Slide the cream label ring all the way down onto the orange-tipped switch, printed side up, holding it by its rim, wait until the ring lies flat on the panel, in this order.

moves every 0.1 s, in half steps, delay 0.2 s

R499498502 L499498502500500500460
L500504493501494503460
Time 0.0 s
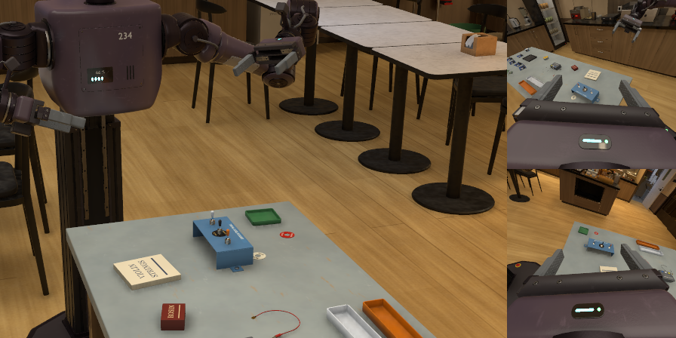C520 R412630664588534532543466416110e299610705 L503613722448529420421519558110e519637835

L501516479503486507460
L502530459508478510500
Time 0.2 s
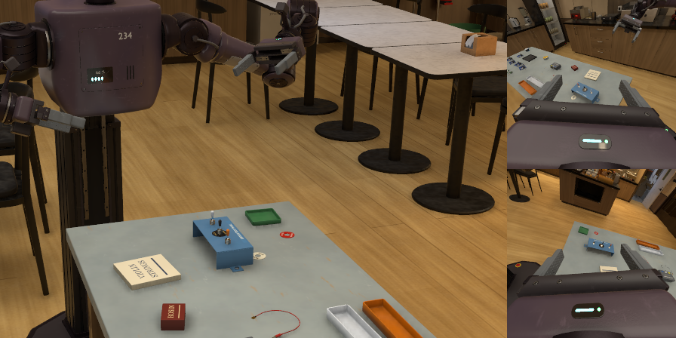C520 R412630664588535532543466416110e299610705 L503613722448529420421519558110e519637835

L503542441511472513460
L506548433509468515460
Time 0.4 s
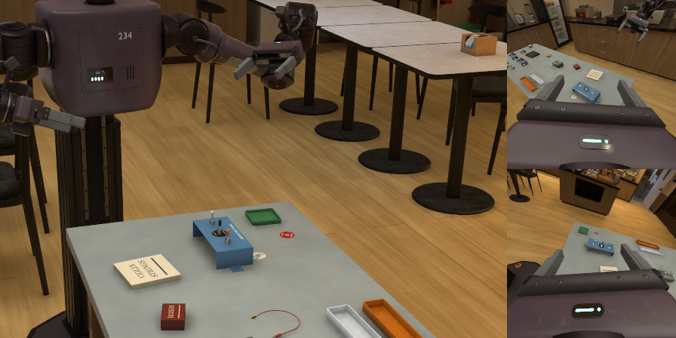C520 R412630664588535532543466416110e300610705 L503615719451529418418516554103e519638835

L506548433509468515470
L505546438509468515500
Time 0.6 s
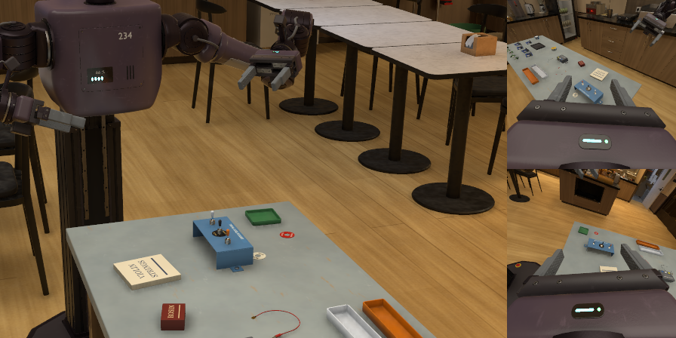C520 R412630664588535532543466416110e300610705 L504621711460531413410508544067e519638834

L505544442510468518500
L505540447510468518500
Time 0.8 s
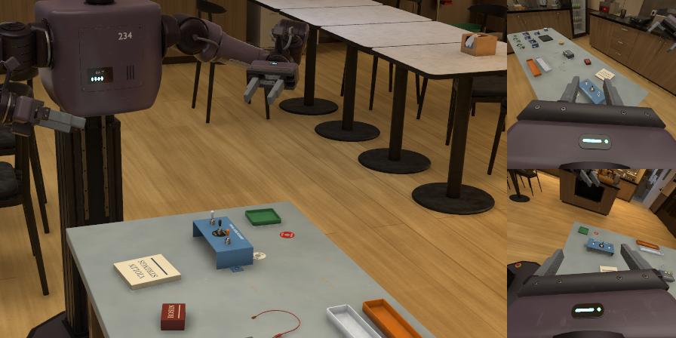C520 R412630664588535532543466416110e300610705 L505626703469532411406501533044e520637833

L506540448510466518500e506524448
L506538452510468518500e500538439
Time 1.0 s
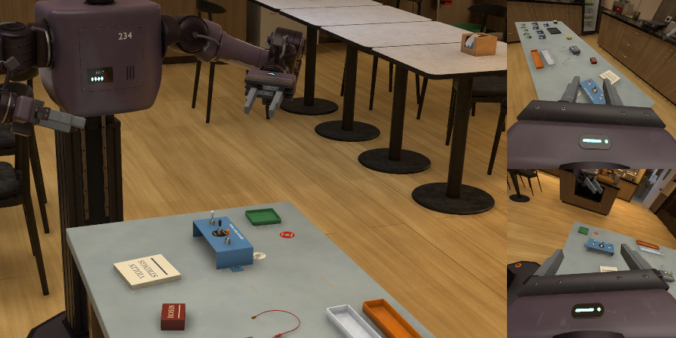C520 R412630664588535532543466416110e300610705 L505630698475533409403495524044e522636830

L505536454510468518500
L503534457511468516500
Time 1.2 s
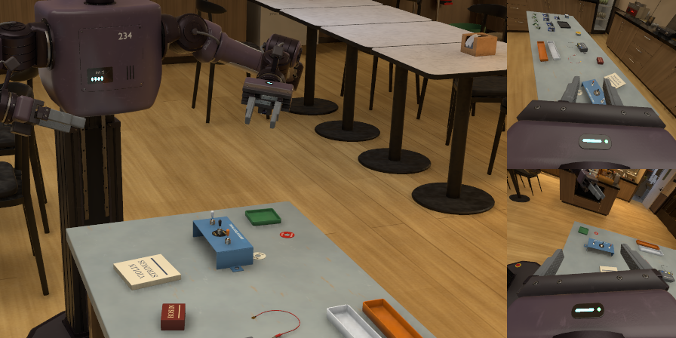C520 R412630664588535532543466416110e300610705 L506636690486536408401485509044e523638825

L503532460513470517500
L504530463512470519500
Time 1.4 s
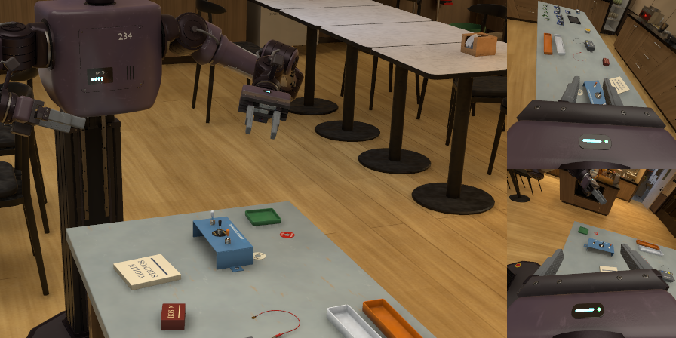C520 R412630664588535532543466416110e299610705 L507640685495540408402479496044e522642818

L505530465512470519500
L503528469512470519500
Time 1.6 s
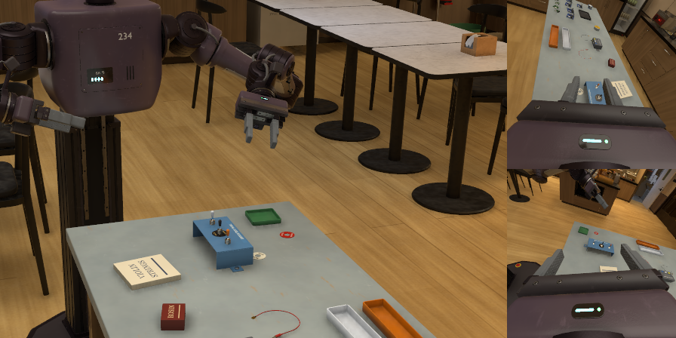C520 R412630664588534532543466416110e299610705 L507643682500543410404474487044e522645811

L502526471512472519500
L503526472512472519500
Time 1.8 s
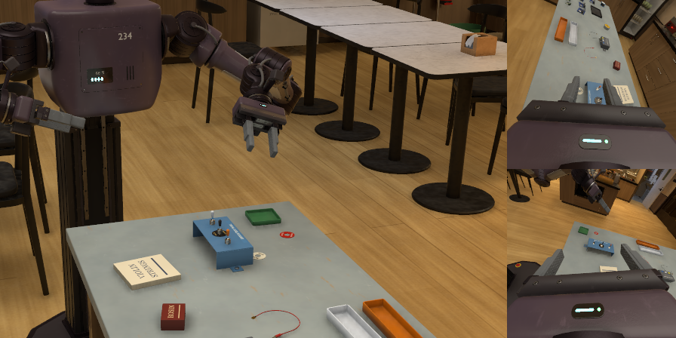C520 R412630664588534532543466416110e299610705 L508647676509549413410467472044e520648804

L504526474512470519500
L503524476512470519500
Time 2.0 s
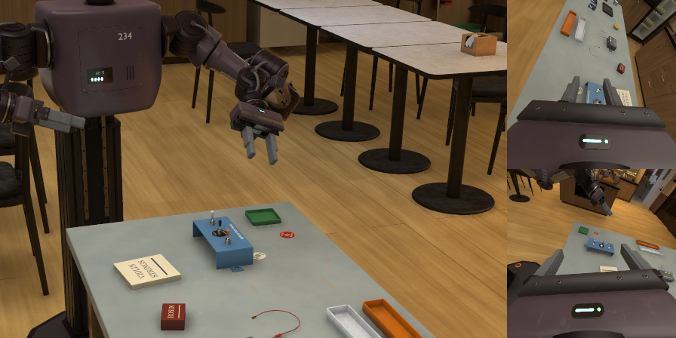C520 R412630664588534532543466416110e299610705 L508649674513552416415463464044e519649797

L502524478514472520500
L502524478514472520500
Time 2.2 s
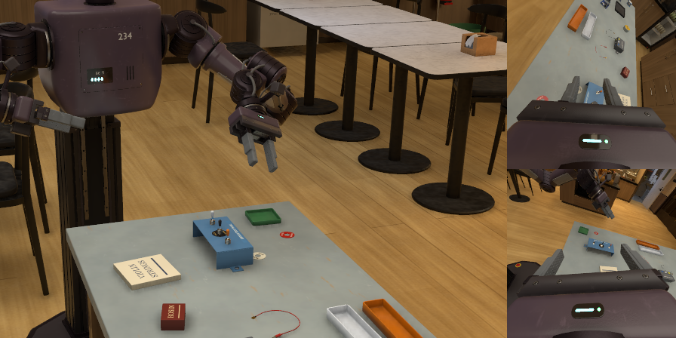C520 R412630664588534532543466416110e299610705 L508653670520558421424458450044e517650790

L503526480515472518500
L500526484516472519500
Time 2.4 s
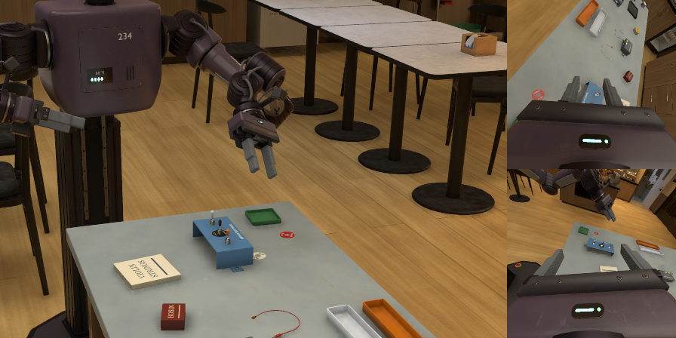C520 R412630664588534532543466416110e299610705 L508655668522563425431456442044e514651782

L501524487515472521500
L501522487512474519500
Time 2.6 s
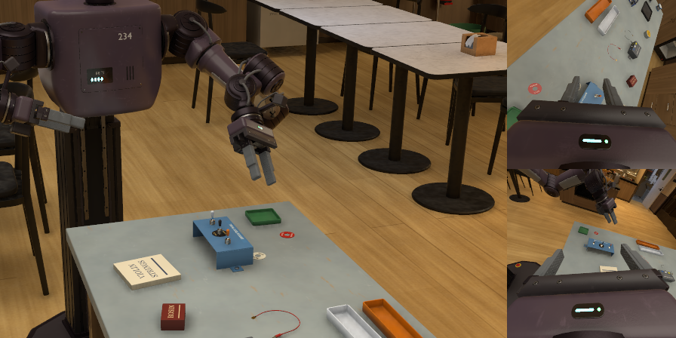C520 R412630664588534532543466416110e299610705 L509659664526570433444454431044e511650775

L497522489511478516500e502454462
L498522492514480516500e529420471
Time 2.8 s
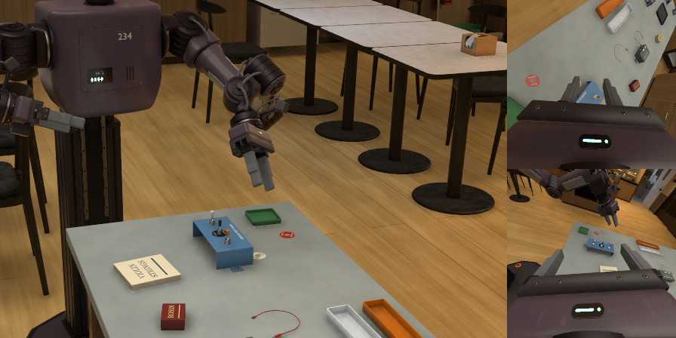C520 R412630664588534532543466416110e299610705 L509661663526574438453454425044e507649768

L503524495516476517500e529408471
L503528495515474518500e512416465
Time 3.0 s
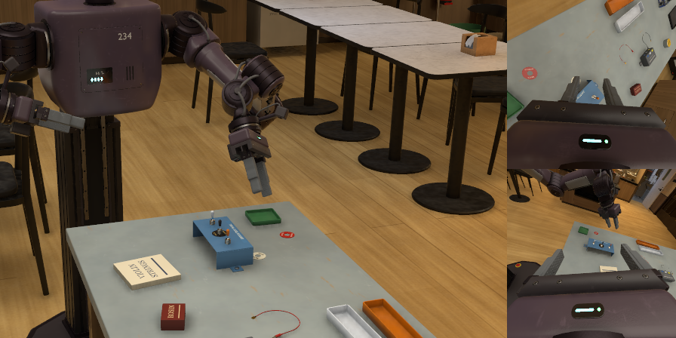C520 R412630664588534532543466416110e299610705 L508664661526579444462455419044e507645763

L501530494515472521500e495430462
L499530495515472521500e483440459
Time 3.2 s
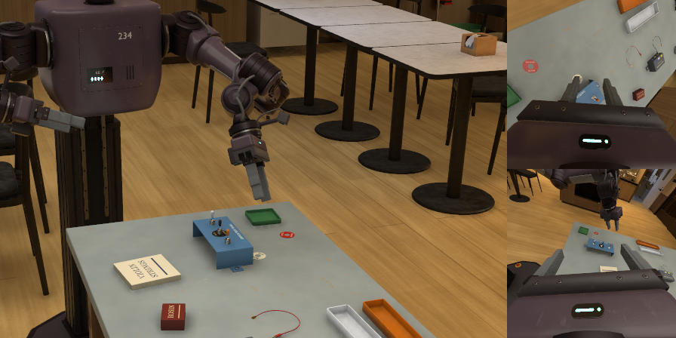C520 R412630664588534532543466416110e299609705 L508667660526583451472458414044e510635760

L498530496516474519500e472452457
L498532496516474519500e461458453
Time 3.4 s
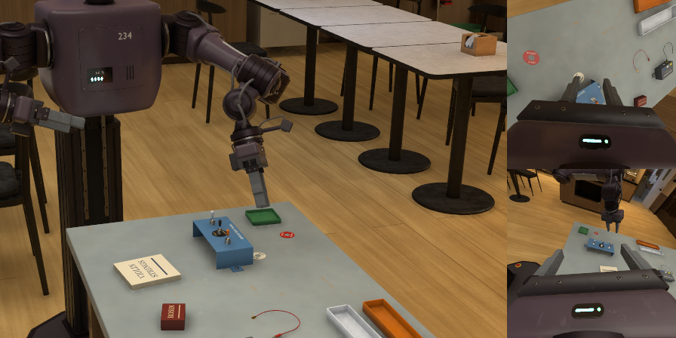C520 R412630664588534532543466416110e299610705 L508671659524588459485462409044e510627757

L498534499516474519500e454464453
L499532502517474518500
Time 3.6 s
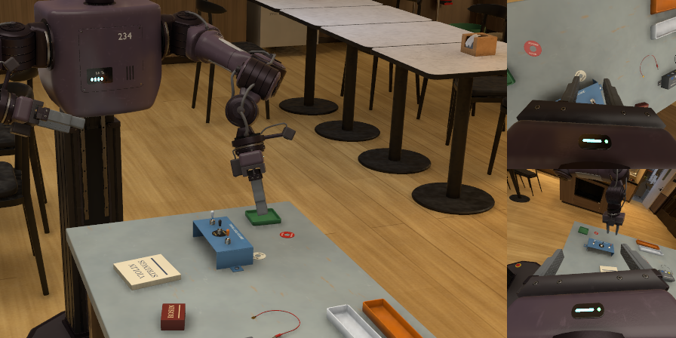C520 R412630664588534532543466416110e299610705 L508674658522592467497467406044e508622752

L498528503515478514500
L495524504512484512500
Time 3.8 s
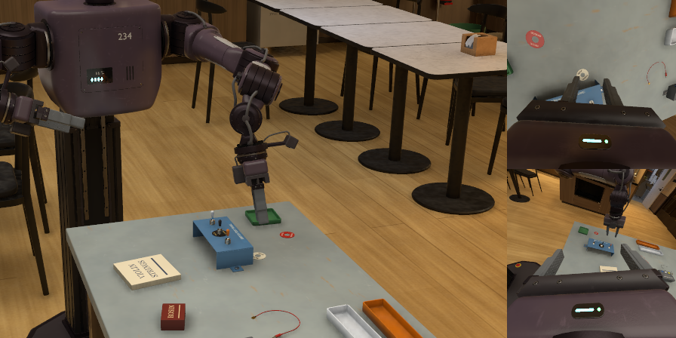C520 R412630664588534532543466416110e299610705 L508679657517596477512475404044e503618748

L498520503508486510500
L499516502505488508500e434480467
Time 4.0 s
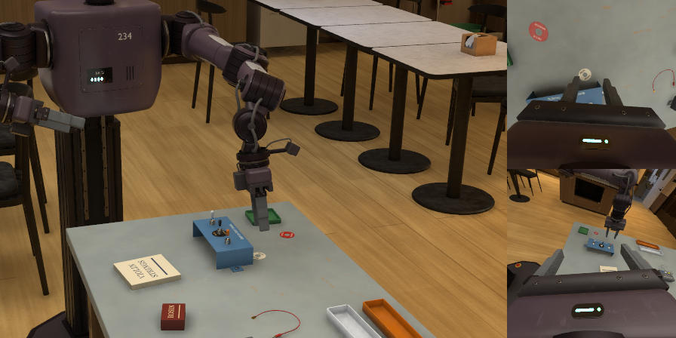C520 R412630664588534532543466416110e299610705 L508682657513598484521481404044e497616743

L498510499501490505500e456492480
L499512509504492505500e487506494
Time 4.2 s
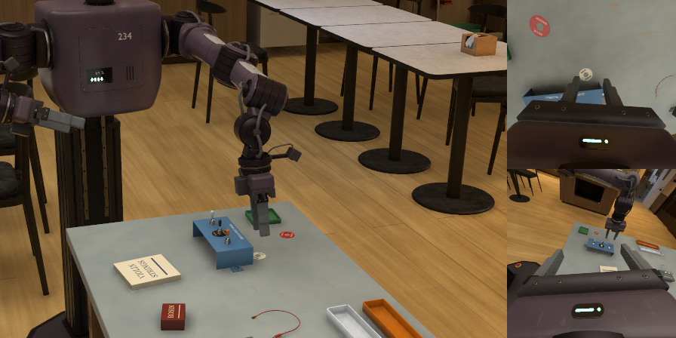C520 R412630664588534532543466416110e299610705 L508685657510599487526485405044e491614739

L498516518509494505500e500510500
L499512513507494504500e500508500
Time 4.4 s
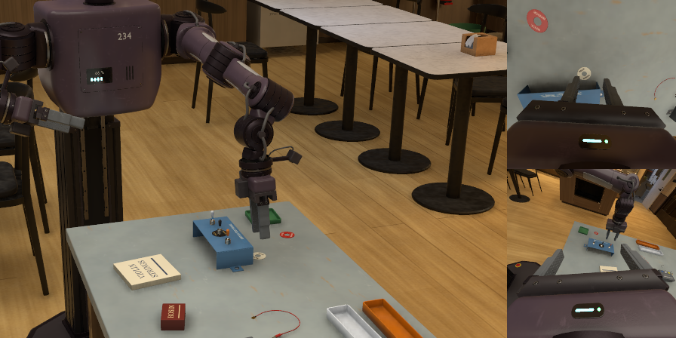C520 R412630664588534532543466416110e299610705 L507686656509599488530486406044e486612737

L496510510504492505500e501506498
L499508506502492504500e502508501
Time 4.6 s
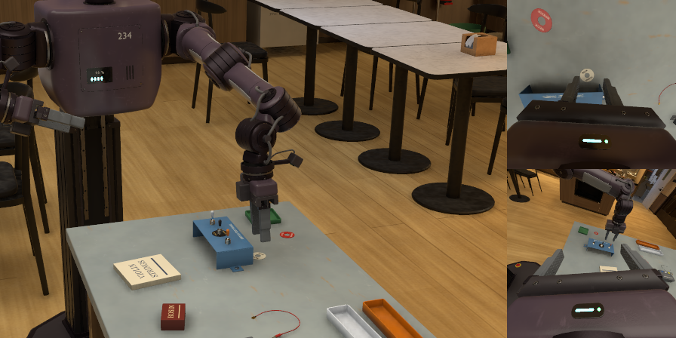C520 R412630664588534532543466416110e299609705 L507688657507599492532491406044e486613737

L500508507502494504500e504508500
L499510509504492505500e501510503
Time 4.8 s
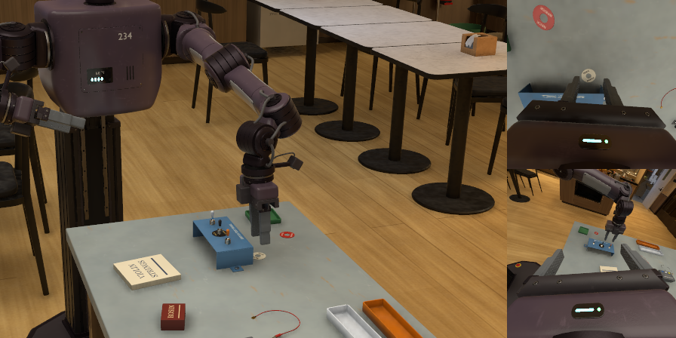C520 R412630664588534532543466416110e299610705 L507689657505600494535493407044e486614737

L499516509507490507500e501516503
L498518508507490507500e499516502
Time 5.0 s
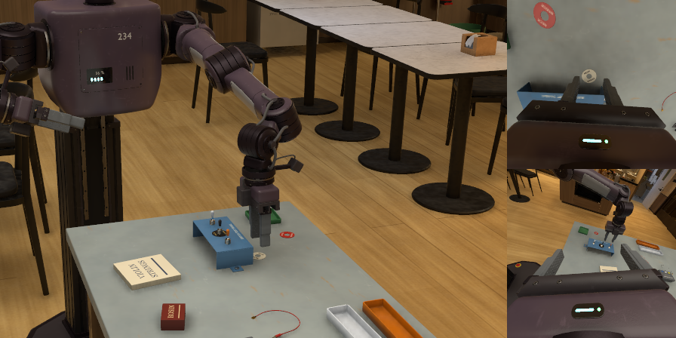C520 R412630664588534532543466416110e299610705 L507690658504600496537494407044e487615737

L498512508505492503500e499518502
L499506506e501520503
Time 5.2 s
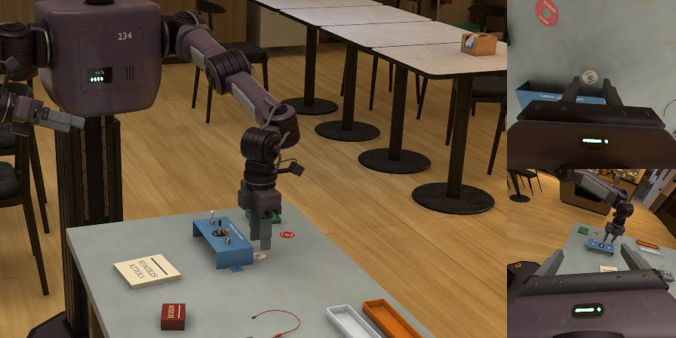C520 R412630664588534532543466416110e299610705 L507692658501600499541499409044e487616738

L499502506498500499500e501516503
Le501514503
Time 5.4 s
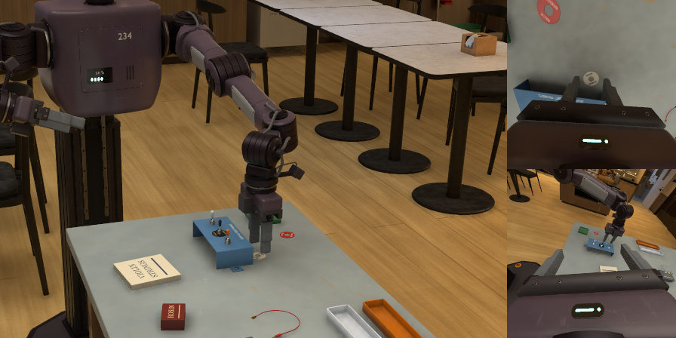C520 R412630664588534532543466416110e299610705 L507693658500600501543501410044e487618738

hold
hold
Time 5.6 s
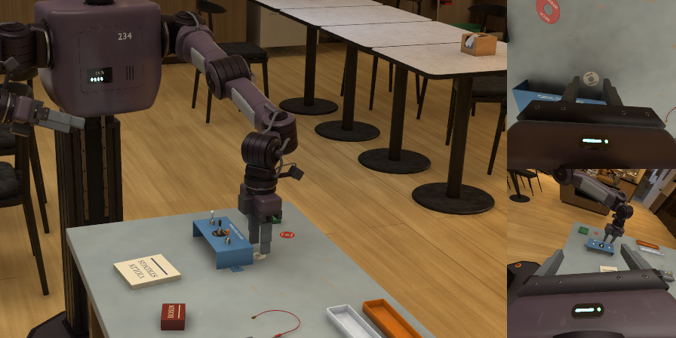C520 R412630664588534532543466416110e299610705 L507694658500600500543500410044e487620738

hold
L502506508
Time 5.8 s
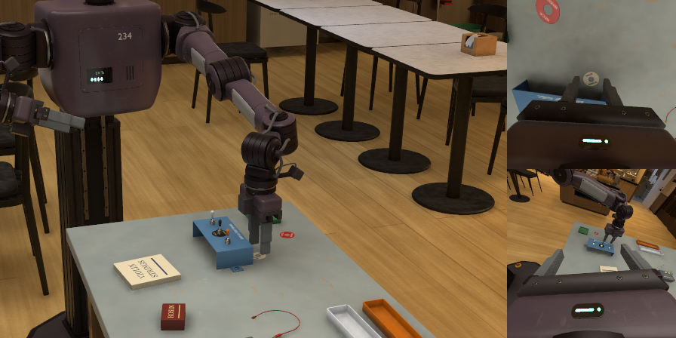C520 R412630664588534532543466416110e299610705 L507694658500600500543500410044e487621738

L503516511e501522505
L503516511e500530507
L500512507e500520504
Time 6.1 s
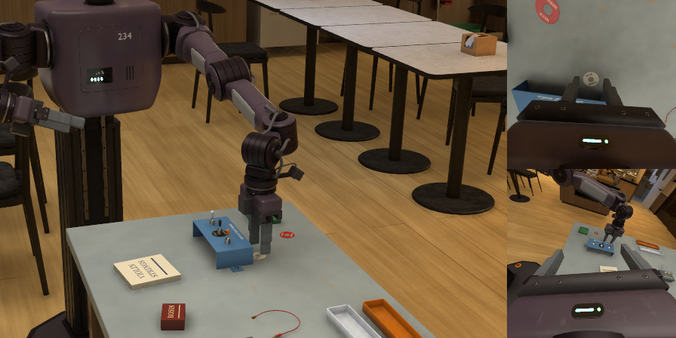C520 R412630664588534532543466416110e299610705 L507695658500600500543500410044e487621739

L500510504e496516502
L497508505e496516502
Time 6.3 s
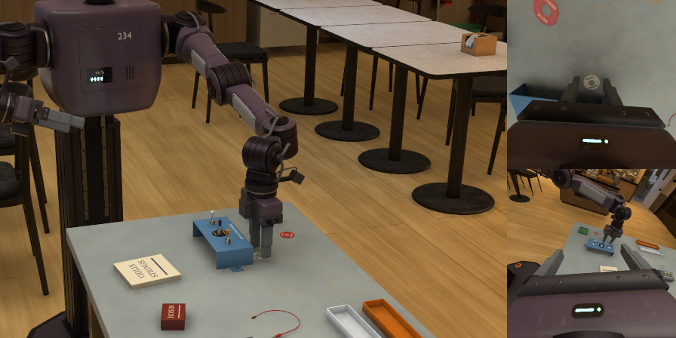C520 R412630664588534532543466416110e299609705 L507696659500600500543500410044e488625739

Le497508501
L499502506
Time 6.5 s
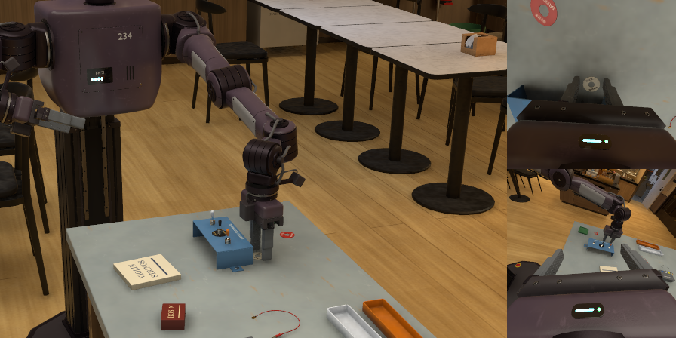C520 R412630664588534532543466416110e299610705 L508698659500600500543500410044e487627740

hold
hold
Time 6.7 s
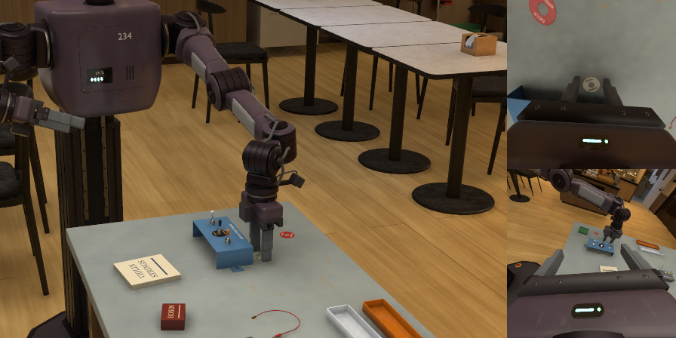C520 R412630664588534532543466416110e299610705 L507699659500600500543500410044e487628740

L499506506
L499508506e496512502
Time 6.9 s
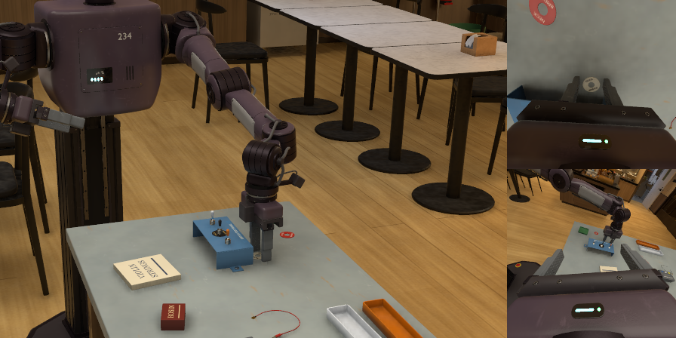C520 R412630664588534532543466416110e299610705 L507699659500600500543500410044e487628740

hold
L499510506
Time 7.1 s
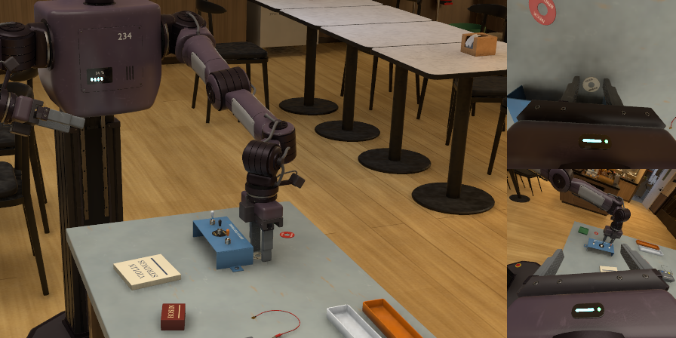C520 R412630664588534532543466416110e299610705 L507699659500600500543500410044e487627740

hold
hold
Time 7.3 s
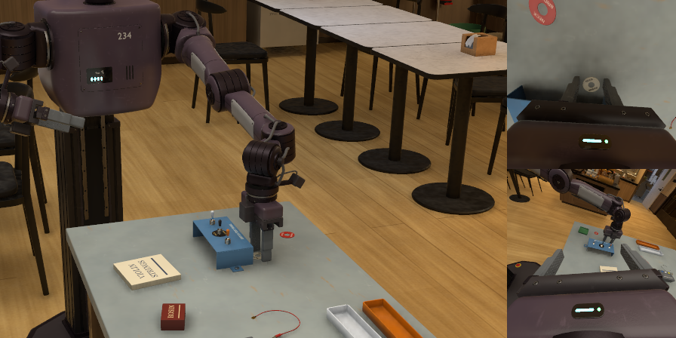C520 R412630664588534532543466416110e299610705 L507699659500600500543500410044e487629740

L499510506500500500485
hold
hold
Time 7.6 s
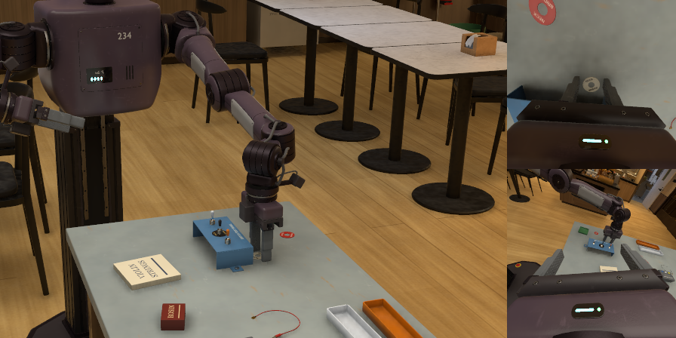C520 R412630664588534532543466416110e299610705 L507699659500600500543500410044e487629740

hold
L500510507500500500494
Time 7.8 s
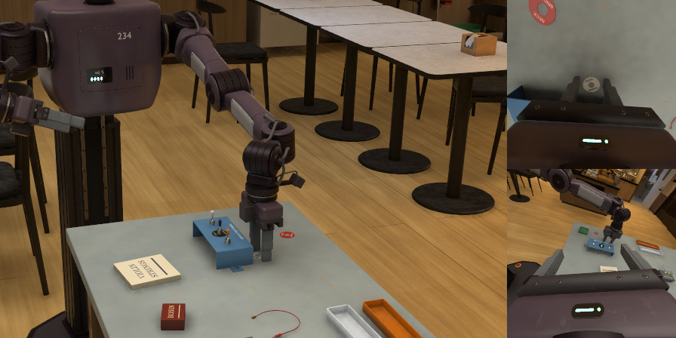C520 R412630664588534532543466416110e299610705 L507699659500600500543500410044e487628740

hold
L500508507500500496500
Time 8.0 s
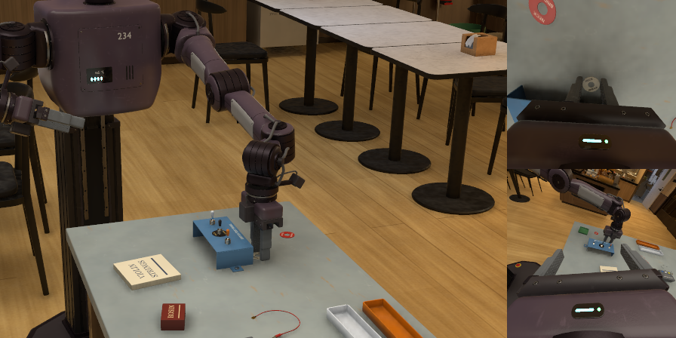C520 R412630664588534532543466416110e299610705 L507699659500600500543500410033e487628740

L500508507506500487500e486520501
L500508507509500482500e480520497
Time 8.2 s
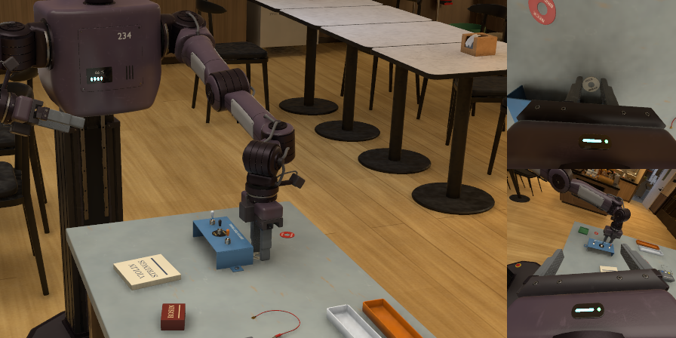C520 R412630664588534532543466416110e299610705 L507699659500600500543500410033e487628740

L499508506509500482500
L499502506507500485500
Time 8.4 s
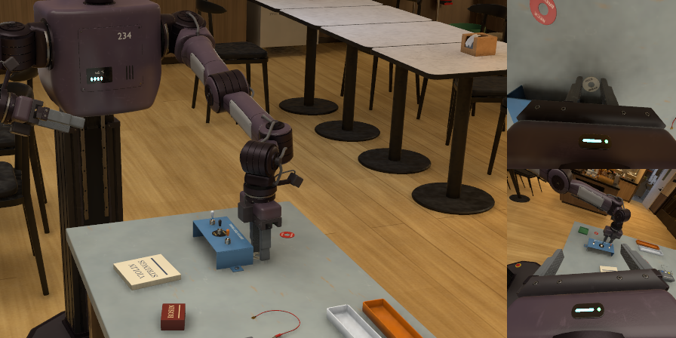C520 R412630664588534532543466416110e299610705 L507698659502600501543500410033e486630740

L500494507
L500482507
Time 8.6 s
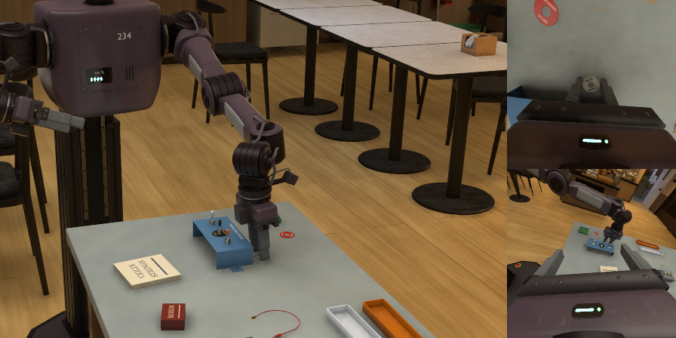C520 R412630664588534532543466416110e299610705 L507698659511599505543500410033e484631740

L500470507
L498456508
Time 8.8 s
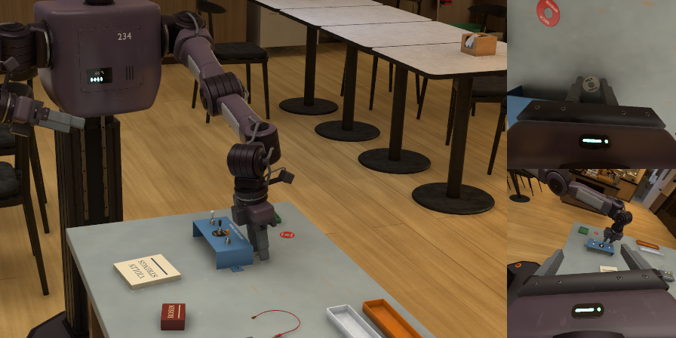C520 R412630664588534532543466416110e299610705 L507698659514599507543500410033e483631739

L499440506
L499430506500510500500e504462490
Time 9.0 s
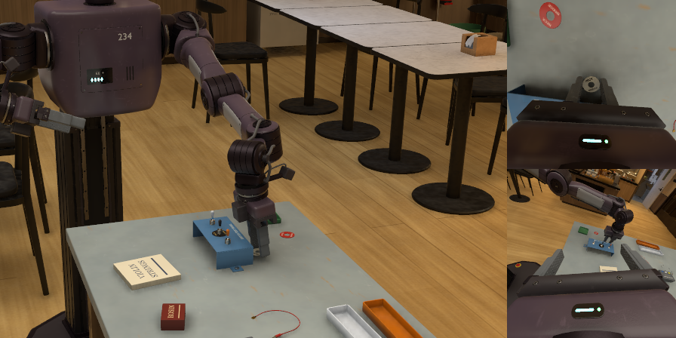C520 R412630664588534532543466416110e299610705 L507696659514599507543500410033e484631739

R501500503 L499426506501526503500e504460490
L492432502501534503500e501462491
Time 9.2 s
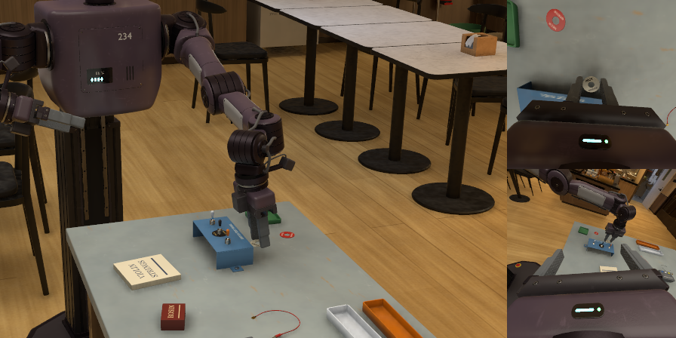C520 R412630664588534532543466416110e299610705 L507689659514599506543500410033e484629739

L477440495501536503500e495462490
L460456489501536503500e484470488
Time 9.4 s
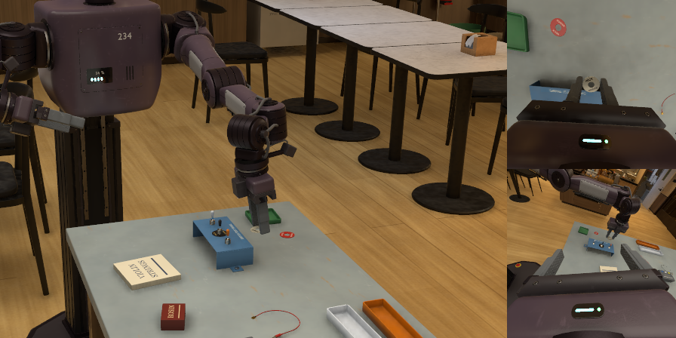C520 R412630664588534532543466416110e299610705 L507683659514599505537499407033e485625738

L443478482500536504500
L440498480500534504500
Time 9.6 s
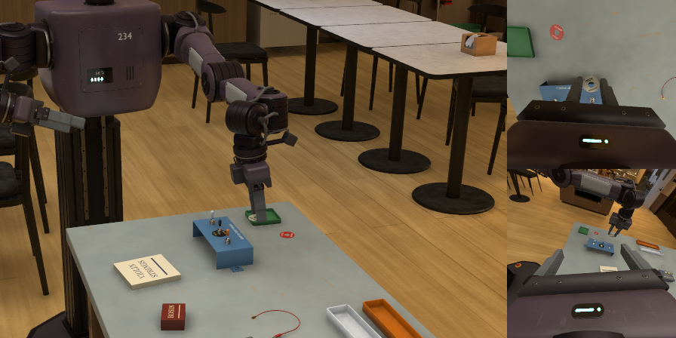C520 R412630664588534532543466416110e299610705 L505675657514599503521500402033e484621737

L447510484499532502500
L466516491499524502500e483514497
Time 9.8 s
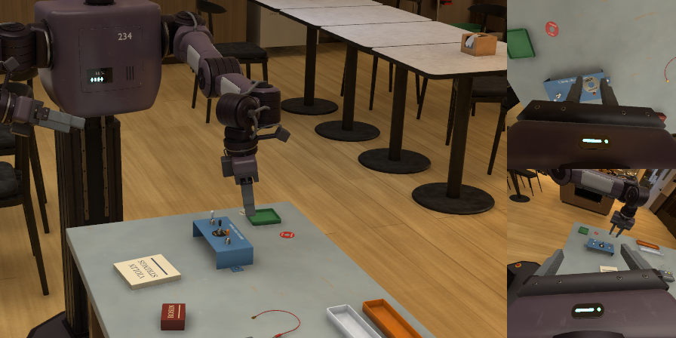C520 R412630664588534532543466416110e299610705 L499672655512599501507500400033e481619736

L484516500499516502500
L495514504499508502500
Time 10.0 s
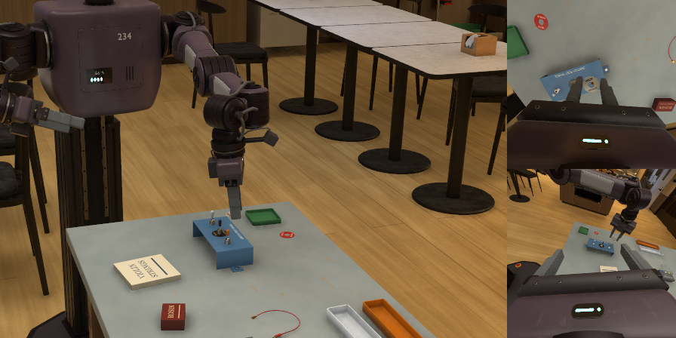C520 R412630664588534532543466416110e299610705 L493673652512599500495500400033e479619735

L500510504
L500508507
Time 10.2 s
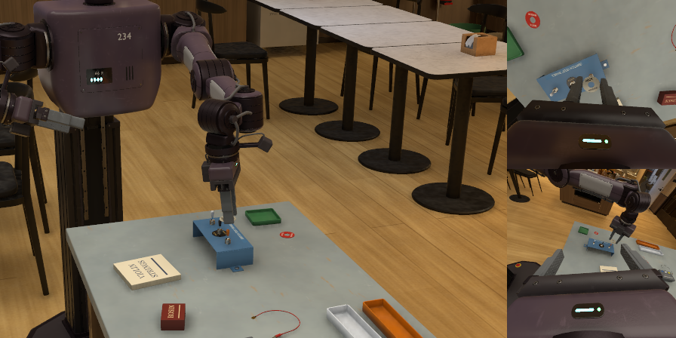C520 R412630664588534532543466416110e299610705 L491675651511599499488500401033e478621735

hold
hold
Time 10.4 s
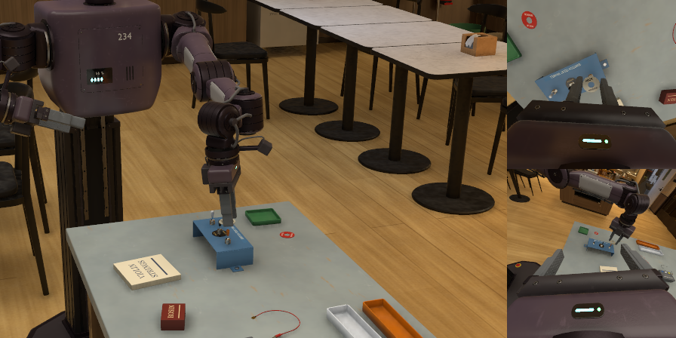C520 R412630664588534532543466416110e299610705 L491677651511599499487500401033e478622735

hold
hold
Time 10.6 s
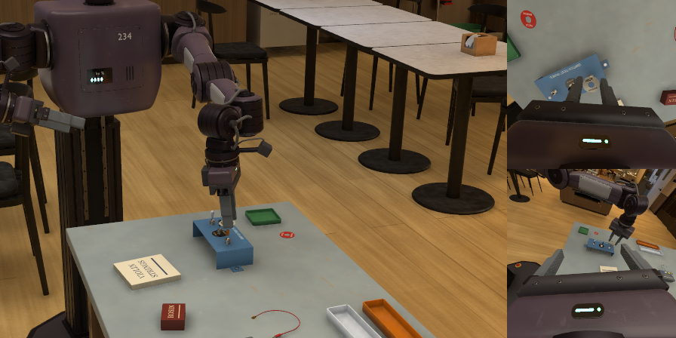C520 R412630664588534532543466416110e299610705 L491677651511599499487500401033e478622735

hold
L499496509
L500496512
hold
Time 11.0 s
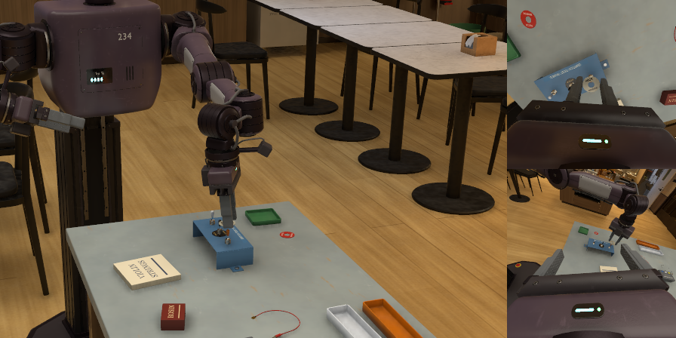C520 R412630664588534532543466416110e299610705 L491677651511599499487500401033e478622735

hold
hold
